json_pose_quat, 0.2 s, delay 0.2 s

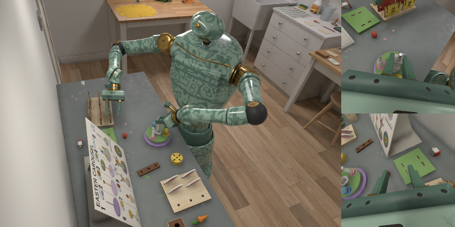R 531 -235 128, 58 49 -65, 64 -77 0, 48. L 411 -25 132, 2 -76 -65, -100 -3 0, 19. Base. Camera 1162 489 1023, -63 -38 -68, -59 80 10
{"right": {"position": [0.531, -0.235, 0.128], "rotation": [0.143, -0.853, -0.310, -0.394], "gripper": 0.048}, "left": {"position": [0.411, -0.025, 0.132], "rotation": [0.292, 0.653, -0.631, 0.300], "gripper": 0.019}, "base": [0.000, 0.000, 0.000]}

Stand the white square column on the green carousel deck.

{"left": {"position": [0.412, -0.026, 0.132], "rotation": [0.291, 0.653, -0.632, 0.299], "gripper": 0.038}}
